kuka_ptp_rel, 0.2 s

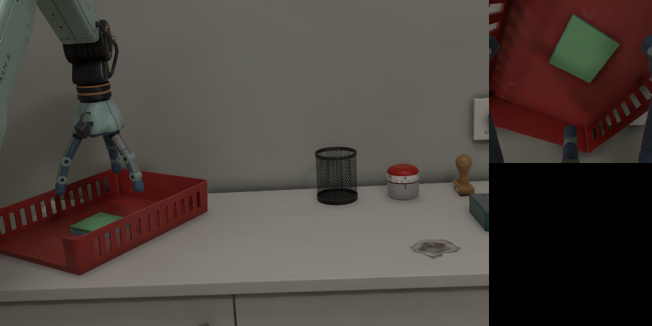R joints -45 30 83 -9 59 -55, 382 395 101, 0 1 -100, -25 97 1, 142, tips 0 -82 146, 71 41 147, -71 41 147. Torso joints 177. Camera -207 -698 440, 62 74 -26, 75 -66 -7

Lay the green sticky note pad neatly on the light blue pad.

PTP_REL {A1 1.55, A2 -2.04, A3 -0.97, A4 0.47, A5 2.78, A6 -2.13}
